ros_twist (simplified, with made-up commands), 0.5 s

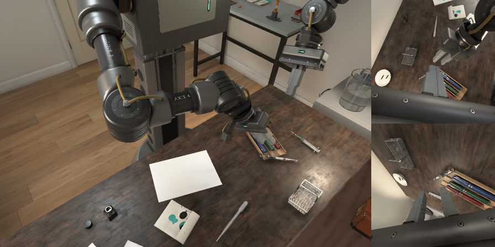R 516 51 112, 42 50 -76, -82 -16 -55, 28. L 500 113 270, 31 -51 -80, -95 -21 -23, 0. Base. Camera 823 -438 707, -60 37 -71, 53 85 0

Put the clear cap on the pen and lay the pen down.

right_twist: {linear: {x: 0.000, y: 0.001, z: 0.001}, angular: {x: 0.00, y: 0.00, z: 0.00}}
right_gripper: {position: 0.028}
left_twist: {linear: {x: -0.001, y: 0.000, z: 0.000}, angular: {x: 0.00, y: 0.00, z: 0.00}}
left_gripper: {position: 0.000}
cmd_vel: {linear: {x: 0.000, y: 0.000}, angular: {z: 0.000}}
